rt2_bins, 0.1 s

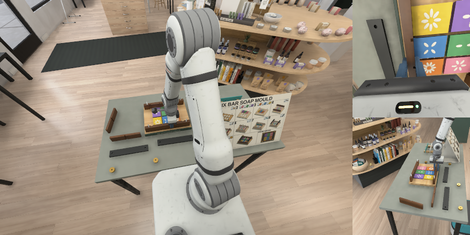R 451 84 879, 0 0 -100, 100 0 0, 18. Base. Camera -3 137 1563, 59 -11 -80, -18 -98 0

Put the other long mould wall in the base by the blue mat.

0 128 128 128 128 128 128 255 128 128 128
